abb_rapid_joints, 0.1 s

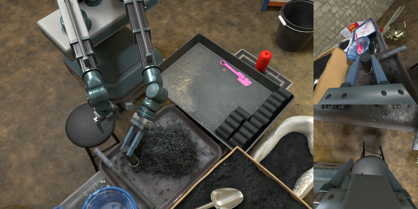R joints 22 56 56 0 -90 -22, 524 -364 473, 0 0 -100, 0 -100 0, 80. L joints -31 154 168 55 -50 84, 721 -410 606, 22 -87 -44, -89 0 -45, 33. Torso joints 222. Camera 1102 -563 1590, -39 32 -86, 68 73 -4
T_ROB_R: MoveAbsJ [22.2,55.7,55.7,0.0,-90.0,-22.2], vmax, fine, tool0;
T_ROB_R: g_MoveTo 80.0;
T_ROB_L: MoveAbsJ [-31.0,153.5,167.7,55.4,-50.3,83.6], vmax, fine, tool0;
T_ROB_L: g_MoveTo 32.6;
Set_torso [222.2];

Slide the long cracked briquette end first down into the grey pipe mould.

T_ROB_L: MoveAbsJ [-30.9,154.8,168.8,55.6,-50.2,90.6], vmax, fine, tool0;
T_ROB_L: g_MoveTo 26.9;
